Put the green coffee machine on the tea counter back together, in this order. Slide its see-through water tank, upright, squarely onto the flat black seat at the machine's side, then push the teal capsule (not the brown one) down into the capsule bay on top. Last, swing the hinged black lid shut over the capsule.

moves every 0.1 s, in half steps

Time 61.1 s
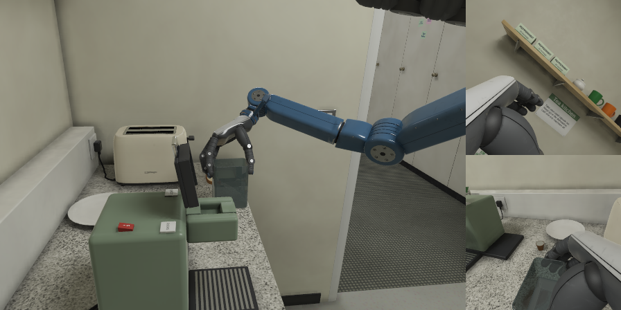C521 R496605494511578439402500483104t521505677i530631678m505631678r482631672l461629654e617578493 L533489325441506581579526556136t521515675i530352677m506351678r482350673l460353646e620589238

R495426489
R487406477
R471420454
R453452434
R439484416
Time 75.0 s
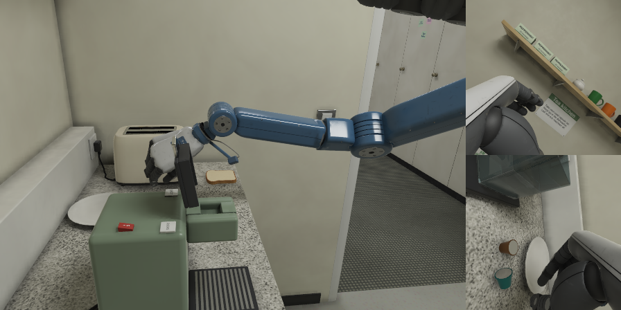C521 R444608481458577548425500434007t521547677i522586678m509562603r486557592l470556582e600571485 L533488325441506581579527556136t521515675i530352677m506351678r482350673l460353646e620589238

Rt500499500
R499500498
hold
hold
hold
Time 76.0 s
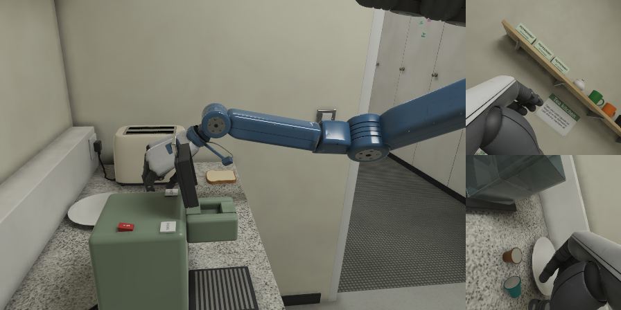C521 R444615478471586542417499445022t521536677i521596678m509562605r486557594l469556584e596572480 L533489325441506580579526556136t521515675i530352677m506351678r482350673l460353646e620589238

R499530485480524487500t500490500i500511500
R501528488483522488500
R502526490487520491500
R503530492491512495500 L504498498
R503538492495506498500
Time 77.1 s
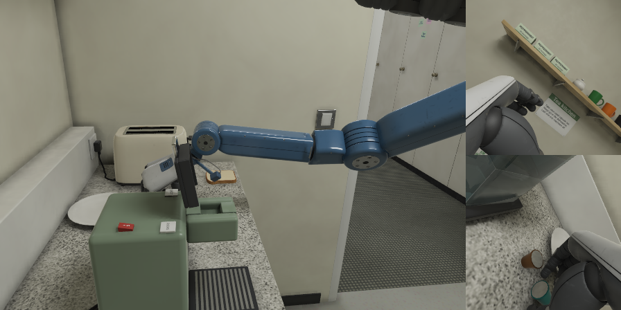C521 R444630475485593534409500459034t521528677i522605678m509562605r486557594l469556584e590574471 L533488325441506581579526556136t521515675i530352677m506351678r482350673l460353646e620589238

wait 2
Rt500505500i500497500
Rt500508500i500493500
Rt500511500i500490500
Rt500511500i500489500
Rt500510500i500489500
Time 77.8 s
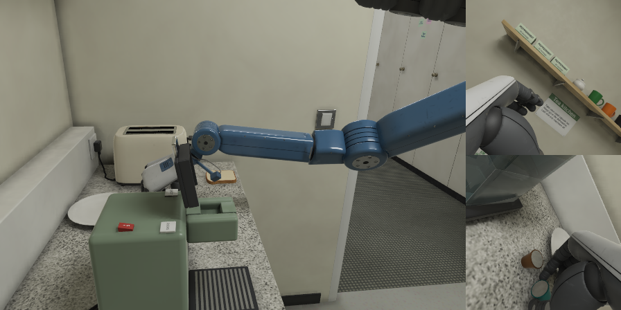C521 R444630475485593534409500459018t521540677i522596679m509562605r486557594l469556584e590574471 L533488325441506581579526556136t521515675i530352677m506351678r482350673l460353646e620589238

Rt500500499i500497499
Rt501504498i501494498m500500499r500501499l501500499
Rt501509497i501490497m500500495r500500496l501501496
R504492498t501514497i501488497
R508472498m500500495r500500496l501501496
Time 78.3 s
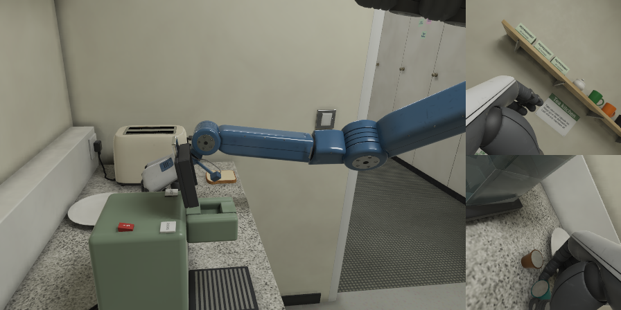C521 R444630475485593534409500459016t521540676i522593678m509562601r486557590l470556581e590574471 L533489325441506581579526556136t521515675i530352677m506351678r482350673l460353646e620589238

R511448499i502488497m500500496r500500496l501501497
R512434501m500500496r499500496l500501497
R512436501m500500496r499501496l500501497
R508458498m500500496r500501496l500501497
R504482498m500500496r500501496l500501497
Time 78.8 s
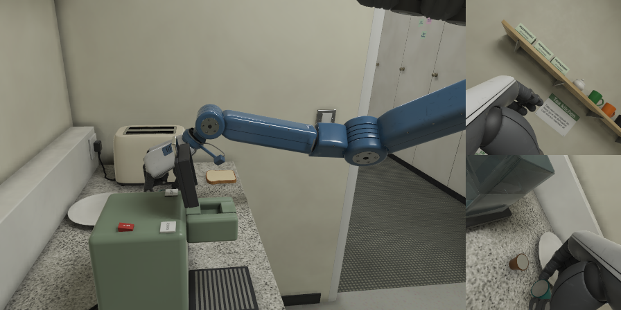C521 R446618476484593534409499459016t521541676i522593678m509562595r486557584l470558576e592572475 L533488325441506581579527556136t521515675i530352677m506351678r482350673l460353646e620589238

Rm500500496r500501496l500501497
Rm500501496r499501497l500501497
hold
R510488493498504501500m500501498r500502499
R518474482491510504500
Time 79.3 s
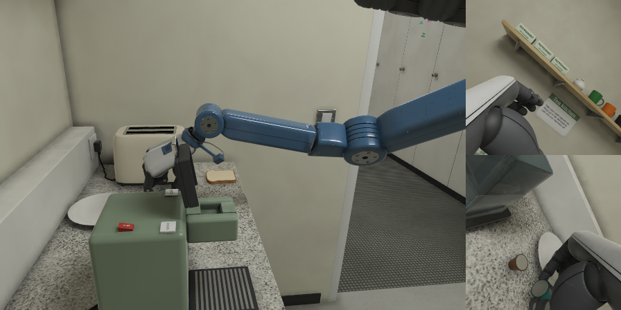C521 R446617475485593533408499460016t521541676i522593678m509564589r486559580l469560572e592572475 L533489325441506581579526556136t521515675i530352677m506351678r482350673l460353646e620589238

R526460472485518510500
R533450466479522512500r499502499
R537448462477526511500
R538446459475528512500
R539446457475528512500
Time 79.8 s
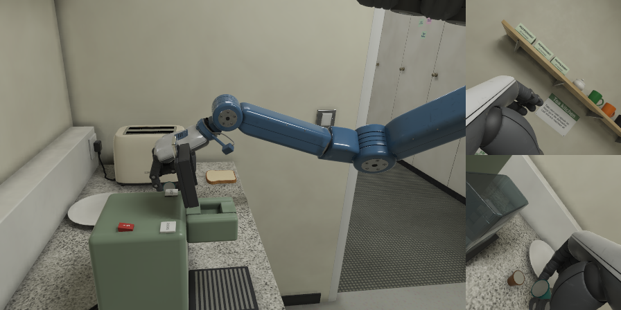C521 R454606467480596520403484480016t521541676i522593678m509564589r485561579l469560572e601580478 L533488325441506581579527556136t521515675i530352677m506351678r482350673l460353646e620589238

R539446457474528510500
R541444456474528510500
R544442452474526510500
R546438449477526511500
R548434443477528511500
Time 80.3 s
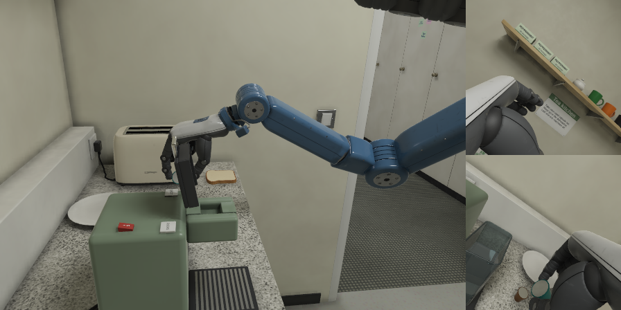C521 R464592455471596503405471508016t521541676i522593678m509564589r485561579l469560572e610590474 L533488325441506581579526556136t521515675i530352677m506351678r482350673l460353646e620589238

R547436442476528510500
R548440443476528510500
R545446447476526510500
R545450447477526511500
R542456449477528511500
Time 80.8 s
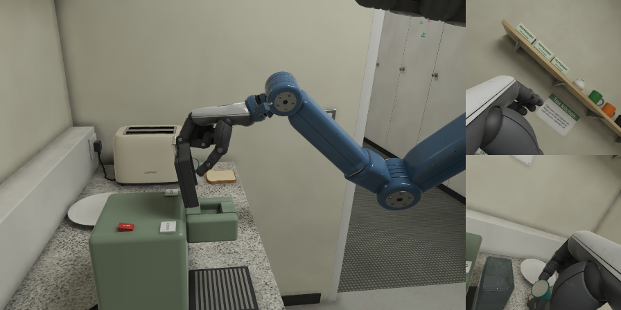C521 R475578442460591490414466538016t521541676i522593678m509564589r485561579l469560572e614600461 L533488325441506581579526556136t521515675i530352677m506351678r482350673l460353646e620589238

R540460450475528512500
R539466452474528510500
R537470453476526510500
R535476457477526511500
R533480457477528511500
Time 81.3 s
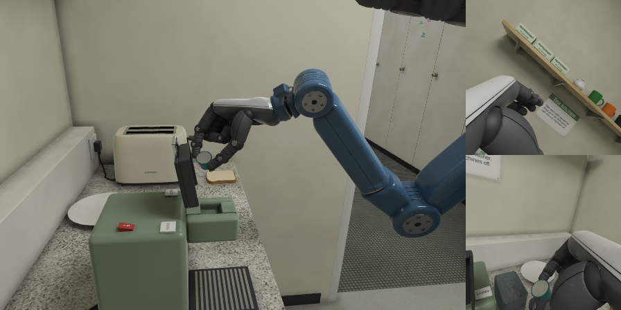C521 R484569430446582482430469564016t521541676i522593678m509564589r485561579l469560572e617609442 L533488325441506581579526556136t521515675i530352677m506351678r482350673l460353646e619589238

R535486457475528512500e513522431
R536488449475528512500e514514464
R537494442477528511500e511508490
R533494435477528511500e503502496
R529498431474526510500e497498495
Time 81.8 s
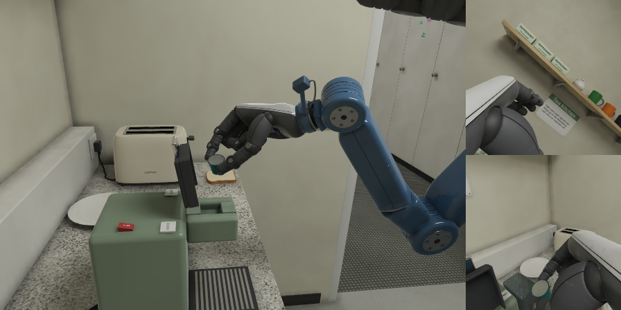C521 R492566417432571480452478585016t521541676i522593678m509564589r485561579l469560572e621613433 L533488325441506581579526556136t521515675i530352677m506351678r482350673l460353646e619589238

R523502429474526510500e490496494
R518506427474526510500e482494491
R511508426477526511500e474490488
R504508431478524510500e474492475
R503510441481520507500e483498455
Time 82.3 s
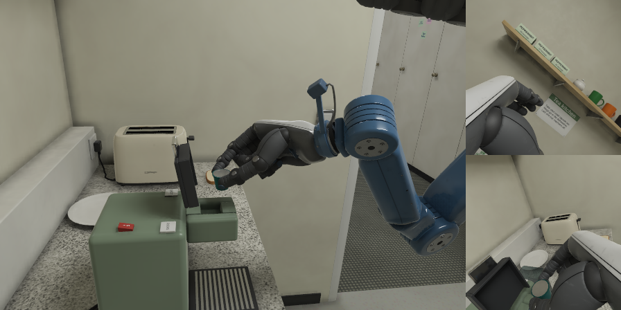C521 R495567400420558484476494597016t521541676i522593678m509564589r485561579l469560572e618612430 L533488324441506580579526556136t521515675i530352677m506351678r482350673l460353646e620589238

R501508457487512504500e491502453
R500502478e494500474
R502496495498500501500
hold
hold
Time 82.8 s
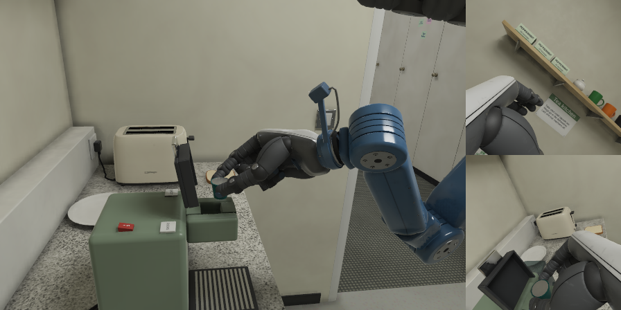C521 R495568394418555485481500598016t521541676i522593678m509564589r485561579l469560572e618613424 L533488324441506581579526556136t521515675i530352677m506351678r482350673l460353646e619589238

hold
hold
R501500502
hold
hold
hold
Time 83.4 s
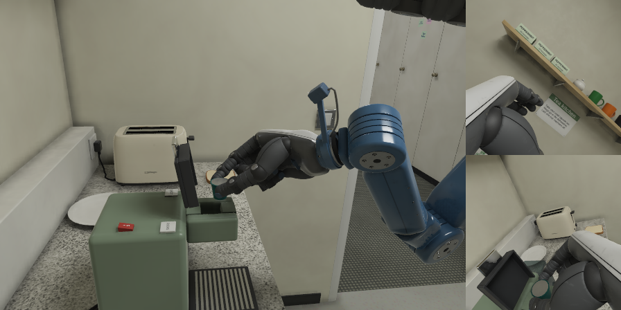C521 R494568395418555484481500598016t521541676i522593678m509564589r485561579l469560572e618613424 L533489324441506581579526556136t521515675i530352677m506351678r482350673l460353646e620589238

R490504498500502500500t502512497i501488497
R480512494
R480516492e487494502
R488518494e489494519
R497520499e493494528
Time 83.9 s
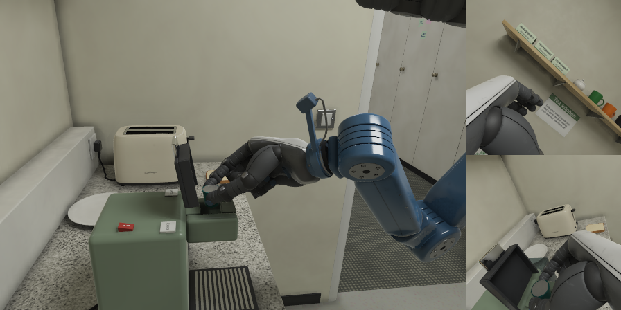C521 R490572393418555485482499598016t522541676i521593678m509564589r485561579l469560572e616612425 L533489324441506581579526556136t521515675i530352677m506351678r482350673l460353646e619589238

R501522502e498494528
R505520502e502498519
R504518500e504500509
R503516501e505502502
R500512500e503502501
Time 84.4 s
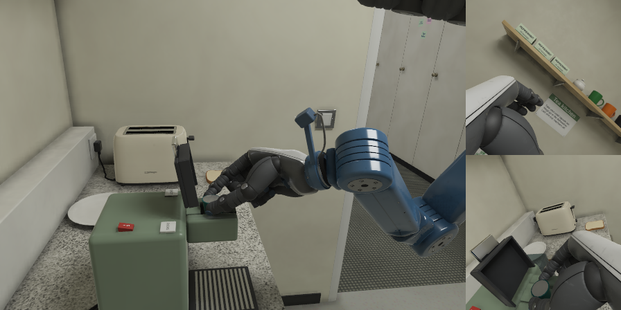C521 R490577393418555485482500598016t522541676i521593678m509564589r485561579l469560572e618612430 L533488324441506581579526556136t521515675i530352677m506351678r482350673l460353646e619589238

R503506501
R503506501499500498500
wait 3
R500504500t499506499i500494499
R500502500t499500500i500499500
R500500500t500499500i500501500
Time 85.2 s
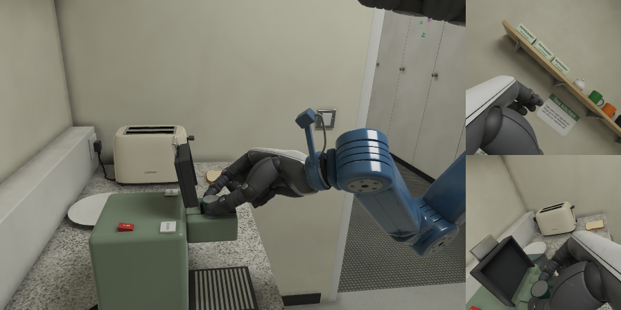C521 R490577393418555485482500598018t523539677i522593678m509564589r485561579l469560572e618612430 L533488324441506581579526556136t521515675i530352677m506351678r482350673l460353646e619589238

Ri500501500
R501498502t500500499i500502500
R503496501t500499500i500502500
R503494501t500495500i500506500m500500501r500500501l500500501
R503488501t499491500i499511500m500499507r500499502l500499502
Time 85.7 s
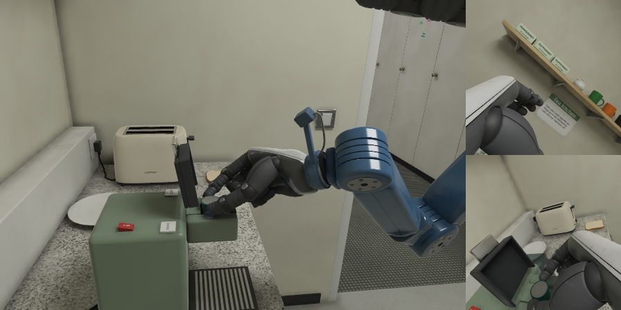C521 R490577393418555485482500598024t523535677i522598678m509564590r486561580l468560572e618612429 L533489324441506581579526556136t521515675i530352677m506351678r482350673l460353646e619589238

R508474503502492499500t498490500i499512500m500497510r500497509l501497507
R512458503505484496500t499492500i500507500m500498511r500498506l502495507e484486526
R518438505507474492500i500502500m499500508r500496506l501498507e474478539
R518424505508468489500m499501506r500498505l500501504e463470542
R516416501508462489500l500501504e453466541
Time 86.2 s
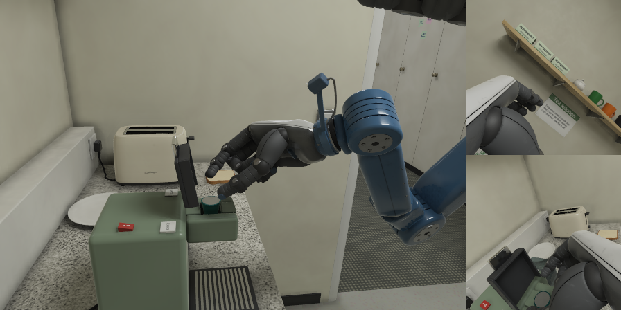C521 R494564393425561473464496593038t522526677i522607678m509562604r486556590l469556582e613608436 L533488324441506581579526556136t521515675i530352677m506351678r482350673l460353646e620589238

R510412497507460488500r500500503e441458535
R506412495507460488500r500501502e436452529
R504410494510460489500r500501502l501499501e432444524
R499416494510460489500e433442521
R490424494510462489500m500500501e434440519
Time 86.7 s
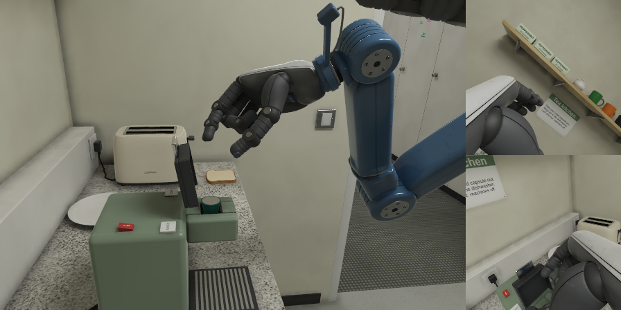C521 R495544391444571456434495575038t522525677i522607678m509562605r486557593l470555585e597596443 L533488324441506581579526556136t521515675i530352677m506351678r482350673l460353646e619589238

R474442493507462488500
R459460493507462488500
R441478493508460489500
R429492492508460489500
R428506493506464490500
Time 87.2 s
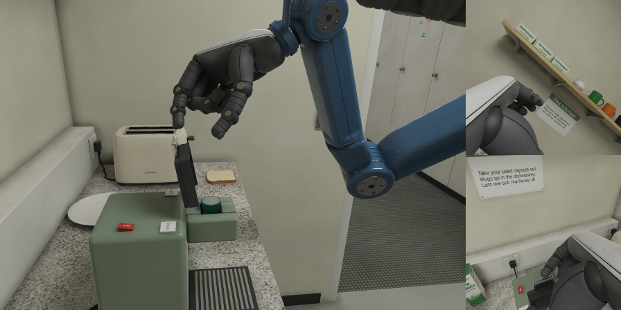C521 R483538388470580448412498548038t522525677i522607678m509562606r486557593l470555585e584582446 L533489325441506580579526556136t521515675i530352677m506351678r482350673l460353646e619589239

R436516496505468491500
R459532498503480496500
R482540500
R499532498499500503500
R504512498
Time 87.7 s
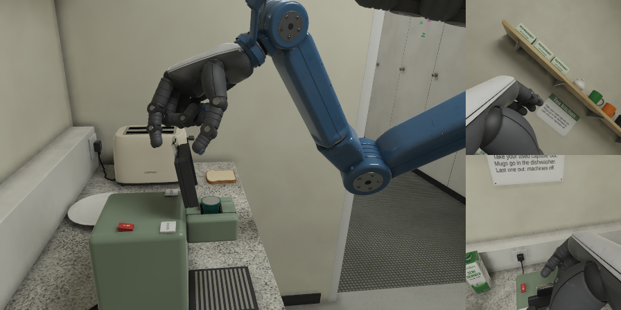C521 R476545387479582446407500536038t522525677i522607678m509562606r486557593l470555585e583580447 L533488325441506581579526556136t521515675i530352677m506351678r482350673l460353646e619589238

hold
hold
hold
hold
R529502504
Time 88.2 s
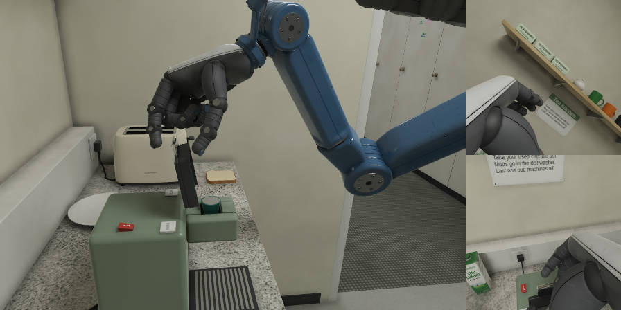C521 R476545387479582446407500537038t522525677i522607678m509562606r486557593l470555585e583581447 L533489324441506581579526556136t521515675i530352677m506351678r482350673l460353646e619589238

R556504511
R573500513
R577496512e527518525
R580502510
R582512509
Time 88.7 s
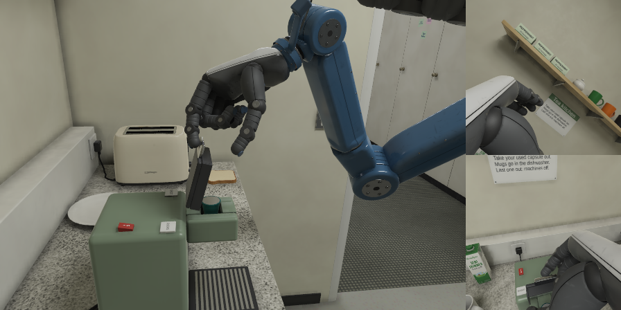C521 R494547390477581447407499538038t522525677i522608678m509562606r486557593l470555585e591587453 L533488325441506581579526556136t521515675i530352677m506351678r482350673l460353646e619589238

R580526508i499499500
R575536508
R566546508
R558552505
R545554505
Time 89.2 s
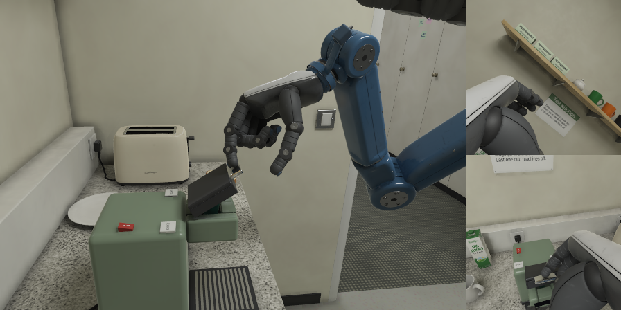C521 R510558393478581446407499538038t522525677i521608678m509562606r486557593l470555585e606597458 L533488325441506581579526556136t521515675i530352677m506351678r482350673l460353646e619589238

R535552503
R523546502
R518538500i500498499
R511526499
R506516499
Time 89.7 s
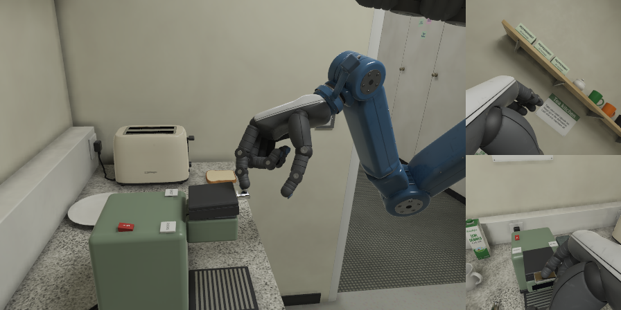C521 R514568393478582446407500537037t522525677i521606677m509562606r486557593l470555585e617603460 L533488325441506581579526556136t521515675i530352677m506351678r482350673l460353646e619589238

R504508500
R504508500
R504506500i500501501
R504506498
hold
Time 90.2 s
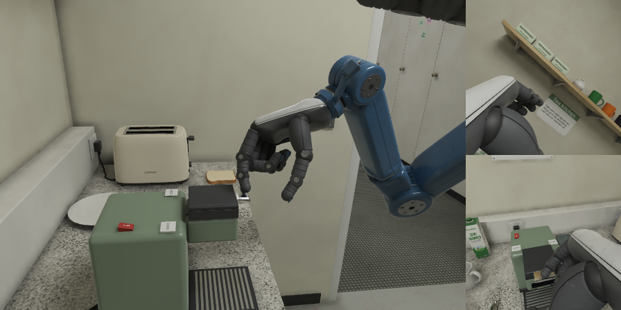C521 R515570394478582447407499537037t522525677i522606678m509562606r486557593l470555585e619604460 L533488325441506581579526556136t521515675i530352677m506351678r482350673l460353646e619589238

hold
Ri499501500
Ri499502500
hold
R503486501t499497500i499506500
R501456506t499494500i499510500
R501426524t500491500i500511500
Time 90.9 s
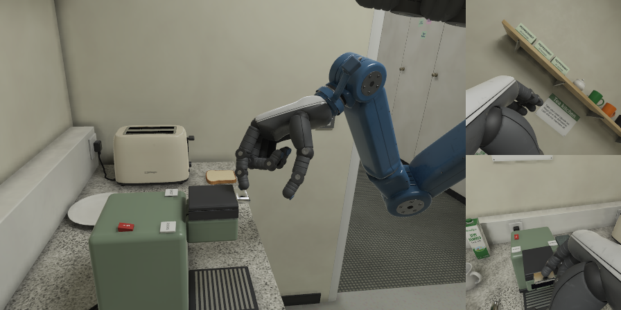C521 R515567394478582446407500537043t521523677i521612678m509562606r486557593l470555585e617603460 L533489325441506580579526556136t521515675i530352677m506351678r482350673l460353646e619589238

R505412551t500490500i500509500
R510416575t500489500i500509500
R509428591t500489500i500509500
R508446590t500489500i500510500e496456566
R506460577502500499500t500489500i500510500e509450582
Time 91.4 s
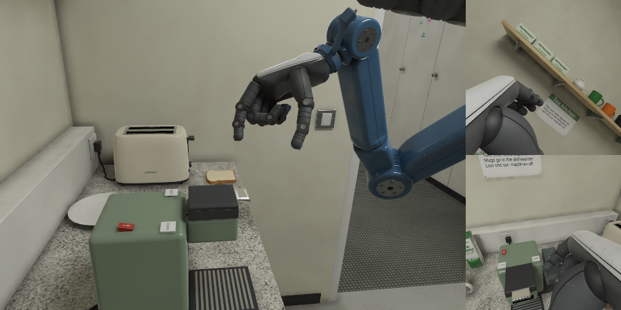C521 R516548412478582446407500537068t521506677i521628678m509562606r486557593l470555585e610593470 L533488325441506581579527556136t521515675i530352677m506351678r482350673l460353646e619589238

R505472551e511460564
R504486522
hold
hold
R503496496 L503498496
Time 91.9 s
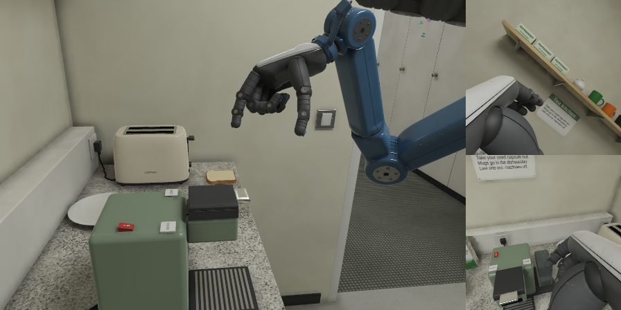C521 R516545419479582447407500537079t521498677i521634678m509562606r486557593l470555585e612588479 L533489324441506580579526556136t521515675i530352677m506351678r482350673l460353646e620589238

hold
hold
hold
R505496497
hold
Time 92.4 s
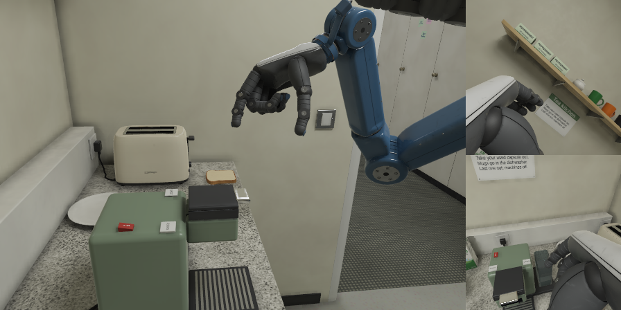C521 R516545419478582447407500537079t521498677i521634678m509562606r486557593l470555585e612587479 L533488325441506581579526556136t521515675i530352677m506351678r482350673l460353646e620589238

hold
hold
hold
hold
hold
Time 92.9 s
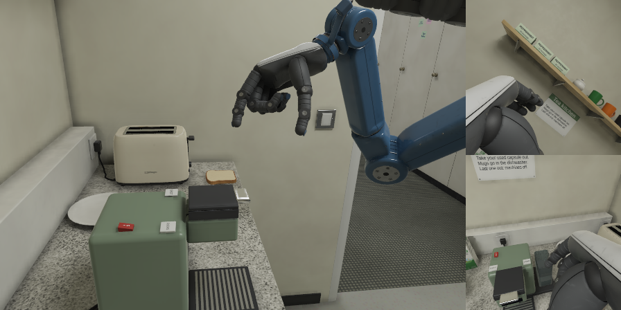C521 R516545419478582447407500537079t521498677i521634678m509562606r486557593l470555585e612587479 L533489325441506581579526556136t521515675i530352677m506351678r482350673l460353646e620589238

hold
hold
hold
hold
hold
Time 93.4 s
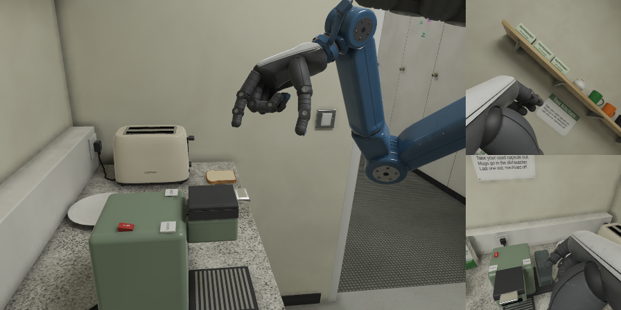C521 R516545419479582447407500537079t521498677i521634678m509562606r486557593l470555585e612587479 L533489325441506581579526556136t521515675i530352677m506351678r482350673l460353646e620589238

done
